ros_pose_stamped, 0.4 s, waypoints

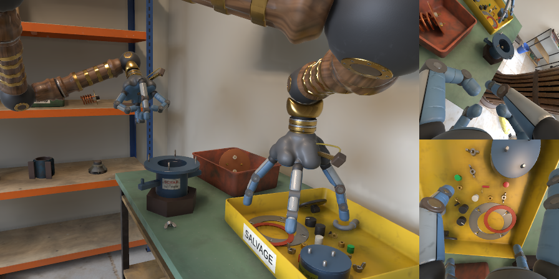R 601 -298 86, 0 0 -100, -61 79 0, 195, tips 0 -110 179, 146 0 158, 0 109 179, -146 0 158. L 499 290 219, -11 -76 -65, -10 -64 76, 14, tips 0 0 178, 34 0 132, 0 -34 132, -34 0 132. Base. Camera 16 -762 401, 57 79 -22, 82 -58 4
right_pose: {position: {x: 0.6014, y: -0.2979, z: 0.0862}, orientation: {x: 0.322, y: -0.947, z: -0.001, w: 0.001}}
right_gripper: {position: 0.1954}
right_thumb: {thumb_x: 0.0000, thumb_y: -0.1099, thumb_z: 0.1788}
right_index: {index_x: 0.1455, index_y: 0.0000, index_z: 0.1578}
right_middle: {middle_x: 0.0002, middle_y: 0.1091, middle_z: 0.1787}
right_ring: {ring_x: -0.1457, ring_y: 0.0000, ring_z: 0.1575}
left_pose: {position: {x: 0.4987, y: 0.2899, z: 0.2192}, orientation: {x: 0.905, y: -0.066, z: -0.028, w: 0.419}}
left_gripper: {position: 0.0145}
left_thumb: {thumb_x: 0.0000, thumb_y: 0.0000, thumb_z: 0.1785}
left_index: {index_x: 0.0341, index_y: -0.0002, index_z: 0.1323}
left_middle: {middle_x: 0.0000, middle_y: -0.0341, middle_z: 0.1318}
left_ring: {ring_x: -0.0340, ring_y: -0.0001, ring_z: 0.1323}
base: {forward: 0.0000, left: 0.0000, turn_left: 0.000}

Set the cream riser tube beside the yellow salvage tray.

right_pose: {position: {x: 0.6009, y: -0.2961, z: 0.0954}, orientation: {x: 0.322, y: -0.947, z: -0.001, w: 0.001}}
right_gripper: {position: 0.1792}
right_thumb: {thumb_x: 0.0000, thumb_y: -0.0969, thumb_z: 0.1788}
right_index: {index_x: 0.1451, index_y: 0.0000, index_z: 0.1583}
right_middle: {middle_x: 0.0002, middle_y: 0.0978, middle_z: 0.1787}
right_ring: {ring_x: -0.1453, ring_y: 0.0000, ring_z: 0.1579}
left_gripper: {position: 0.0140}
left_thumb: {thumb_x: 0.0000, thumb_y: -0.0008, thumb_z: 0.1784}
left_index: {index_x: 0.0342, index_y: -0.0002, index_z: 0.1323}
left_middle: {middle_x: 0.0001, middle_y: -0.0340, middle_z: 0.1316}
left_ring: {ring_x: -0.0339, ring_y: -0.0003, ring_z: 0.1326}
